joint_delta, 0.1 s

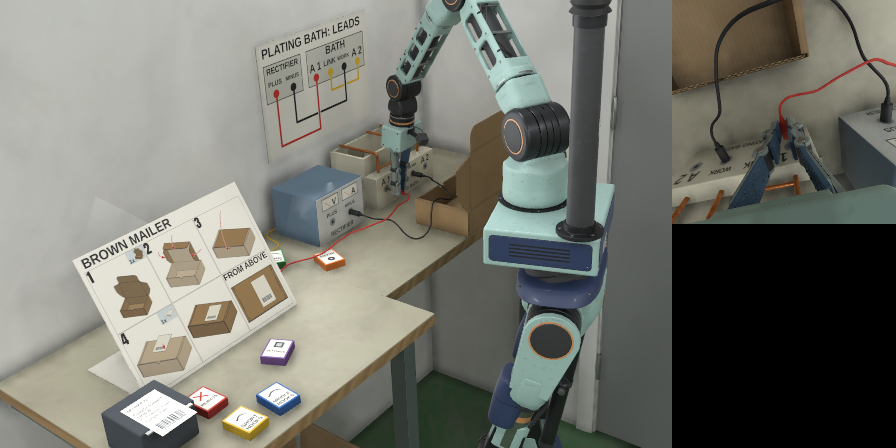R joints 47 43 10 102 -8 30 -16, 442 -330 65, 10 -4 -99, 30 95 0, 12. Torso joints 438. Base. Camera -263 1684 993, 37 -82 -43, -93 -37 -8

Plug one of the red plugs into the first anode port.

R498504503488500498497488 B500500500
